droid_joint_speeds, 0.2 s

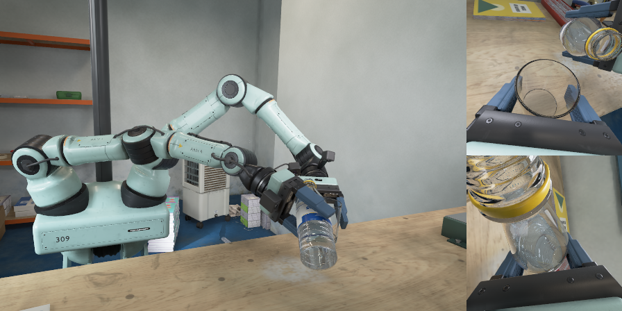R joints -66 93 -79 37 47 20 115, 532 369 87, 82 40 -42, 45 4 89, 65. L joints 40 24 -7 90 73 55 56, 437 460 52, 78 -37 -51, -42 -91 2, 81. Torso joints 285. Camera 999 -12 313, -91 39 -16, 39 92 3

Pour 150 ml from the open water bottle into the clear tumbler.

[-0.01, -0.06, 0.01, 0.08, -0.07, 0.04, -0.18, 0.39, -0.04, 0.02, 0.00, -0.09, -0.23, 0.22, 0.04, 0.22, 0.000]
